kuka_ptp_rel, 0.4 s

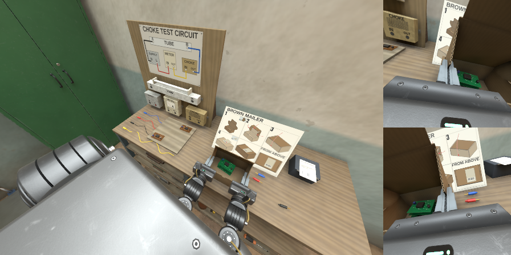R joints 8 4 -71 87 62 -12 7, 500 -3 111, 99 12 -10, 12 -99 0, 2. L joints 0 19 -61 102 68 -12 8, 477 190 112, 99 12 -9, 12 -99 0, 2. Torso joints 874. Base. Camera 112 49 751, 55 43 -72, 62 -79 0

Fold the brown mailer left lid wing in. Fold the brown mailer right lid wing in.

R: GRIP(0.0)
L: PTP_REL {A1 0.00, A2 0.02, A3 -0.03, A4 0.03, A5 -0.08, A6 -0.01, A7 -0.02}
L: GRIP(28.1)
